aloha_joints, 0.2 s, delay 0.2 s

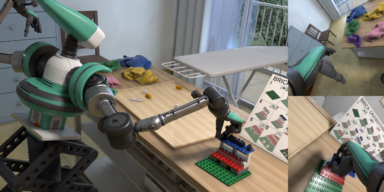R joints 125 118 -87 94 95 -72 -20, 370 -654 91, 3 -2 -100, 99 -10 4, 11, tips 17 28 107, 17 66 108, 6 43 72, -10 41 61, -22 40 56. L joints 115 132 -32 123 111 -110 21, 196 471 289, -2 0 -100, -90 -43 2, 96, tips 15 12 123, 21 -106 124, 4 -106 125, -13 -107 122, -28 -104 102. Torso joints 113. Base. Camera -658 -1230 719, 66 65 -39, 72 -70 5
[2.004, 2.303, -0.557, 2.140, 1.935, -1.924, 0.372, 1.00, 0.015, 0.012, 0.123, 0.021, -0.106, 0.124, 0.004, -0.106, 0.125, -0.013, -0.107, 0.122, -0.028, -0.104, 0.102, 2.186, 2.068, -1.511, 1.646, 1.655, -1.251, -0.347, 0.12, 0.017, 0.028, 0.107, 0.017, 0.066, 0.108, 0.006, 0.043, 0.072, -0.010, 0.041, 0.061, -0.022, 0.040, 0.056, 0.113, 0.000, 0.000, 0.000]

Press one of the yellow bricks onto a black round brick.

[2.004, 2.304, -0.558, 2.140, 1.935, -1.924, 0.372, 1.00, 0.015, 0.012, 0.123, 0.021, -0.106, 0.124, 0.004, -0.106, 0.125, -0.013, -0.107, 0.122, -0.028, -0.104, 0.102, 2.183, 2.057, -1.485, 1.638, 1.656, -1.274, -0.343, 0.11, 0.017, 0.028, 0.107, 0.017, 0.066, 0.108, 0.006, 0.043, 0.073, -0.010, 0.039, 0.065, -0.021, 0.039, 0.059, 0.113, 0.000, 0.000, 0.000]
